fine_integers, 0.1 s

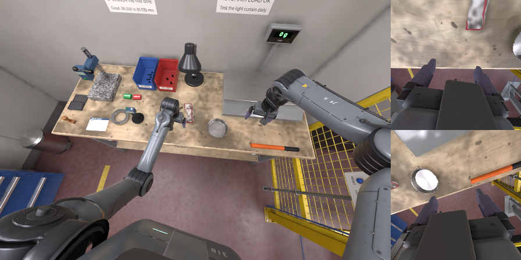R 604 -215 268, 0 0 -100, 0 -100 0, 94. L 504 223 155, 0 0 -100, 0 -100 0, 94. Base. Camera 214 16 902, 35 10 -93, 28 -96 0
60393,-21527,26761,31416,-10,15,9400,50430,22263,15547,-31407,2,-1,9400,0,0,0

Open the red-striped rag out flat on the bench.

60372,-21568,26756,31412,-8,-10,9400,50405,22220,15531,-31416,0,0,9400,2609,311,-1098
